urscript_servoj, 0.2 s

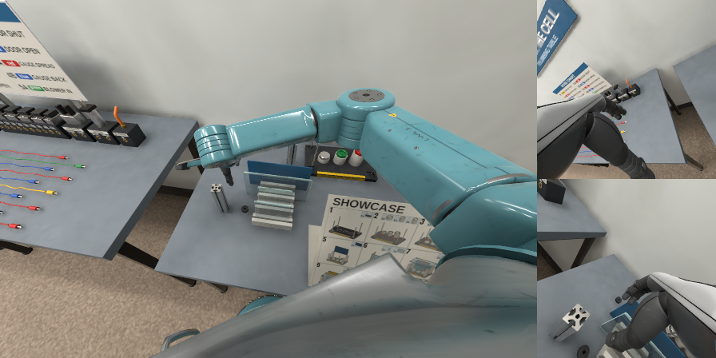R joints 87 15 -95 100 45 -96 106, 503 -43 967, 0 -1 -100, 94 -35 0, 62, tips 15 8 124, 24 85 126, 6 86 125. L joints 67 70 -19 118 77 -105 34, 423 377 1212, 0 0 -100, -100 0 0, 96, tips 15 12 123, 21 -106 124, 4 -106 125. Torso joints 342. Base. Head -20 52. Camera 127 -25 1391, 58 -21 -79, -34 -94 0
servoj([1.5157, 0.2694, -1.6528, 1.7482, 0.7803, -1.6687, 1.8526]) # right
rq_move(89) # right
set_thumb([0.015, 0.008, 0.124]) # right
set_index([0.024, 0.085, 0.126]) # right
set_middle([0.006, 0.086, 0.125]) # right
servoj([1.1721, 1.2254, -0.3240, 2.0665, 1.3500, -1.8268, 0.5958]) # left
rq_move(0) # left
set_thumb([0.015, 0.012, 0.123]) # left
set_index([0.021, -0.106, 0.124]) # left
set_middle([0.004, -0.106, 0.125]) # left
set_torso([0.342])
set_base([0.000, 0.000, 0.0000])
set_head([-0.3467, 0.9065])

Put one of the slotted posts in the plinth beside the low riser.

servoj([1.5057, 0.1351, -1.6507, 1.6606, 0.7834, -1.6989, 1.8863]) # right
rq_move(87) # right
set_index([0.024, 0.086, 0.126]) # right
servoj([1.1748, 1.2241, -0.3239, 2.0659, 1.3503, -1.8283, 0.5964]) # left
